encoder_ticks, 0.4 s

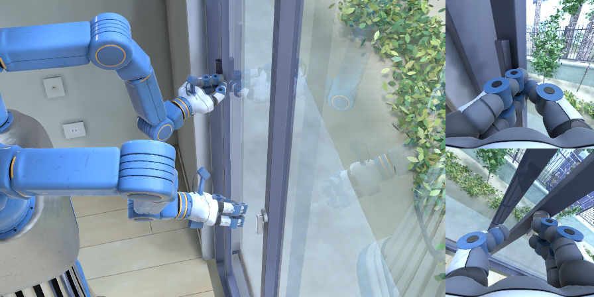R joints 27 61 9 127 -4 -76 29, 516 -226 1049, 90 -11 -41, 10 -88 46, 29, tips 0 -27 116, 15 25 117, -15 25 117. L joints -16 88 -23 90 37 -82 88, 633 175 1048, 92 38 0, 38 -92 0, 0, tips 0 10 117, 17 2 114, -16 3 114. Torso joints 405. Camera 153 -1141 2367, 23 62 -75, 93 -36 -1
2352,2746,2151,3488,2002,1180,2379,29,0,-27,116,15,25,117,-15,25,117,1868,3045,1790,3072,2465,1117,3050,0,0,10,117,17,2,114,-16,3,114,405

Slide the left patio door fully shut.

2395,2856,2193,3430,1940,1063,2486,30,0,-27,115,15,26,117,-15,26,117,1921,3028,1740,3059,2411,1152,3089,0,0,8,116,15,-6,119,-15,-6,119,402
